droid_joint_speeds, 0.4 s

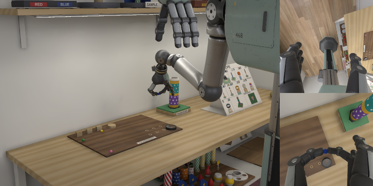R joints -3 8 88 106 -47 -94 134, 104 -720 166, -10 -37 -92, -99 -6 13, 8, tips 0 -16 128, 23 78 145, 0 9 131, -23 78 145. L joints 145 20 -119 104 -71 47 -102, 475 99 553, 0 0 -100, 0 -100 0, 126, tips 0 76 145, 23 -74 147, 0 -74 147, -23 -74 147. Torso joints 879. Base. Camera 894 872 634, -38 -89 -25, -92 39 0

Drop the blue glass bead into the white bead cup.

[-0.25, 0.32, 0.31, -0.28, 0.30, 0.19, 0.09, 1.00, 0.000, 0.000, 0.000, 0.000, 0.000, 0.000, 0.000, 0.000, 0.000, 0.000, 0.000, 0.000, 0.00, 0.00, 0.00, 0.00, 0.00, 0.00, 0.00, 0.00, 0.000, 0.000, 0.000, 0.000, 0.000, 0.000, 0.000, 0.000, 0.000, 0.000, 0.000, 0.000, 0.000, 0.000, 0.000, 0.000]
